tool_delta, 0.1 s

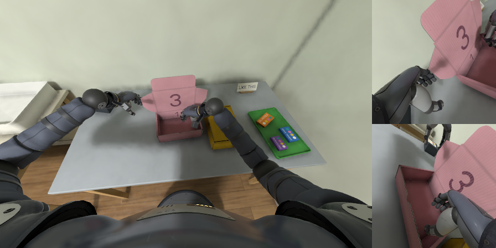R 17 553 397, -2 100 4, -78 -4 62, 53, tips 15 12 125, 21 80 126, 4 80 126, -12 81 122, -27 83 110. L -258 485 440, 5 99 14, -33 15 -93, 52, tips 15 -13 124, 21 -81 126, 4 -81 125, -13 -81 122, -28 -83 110. Base. Head 0 55. Camera 1392, 0 82 57, 100 0 0

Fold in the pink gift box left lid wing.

R507513548504502487499t500500500i500500500m500500500r499500500l500500500 L501490501500499500499t500500500i500500500m500500500r500500500l500500500 B500500500
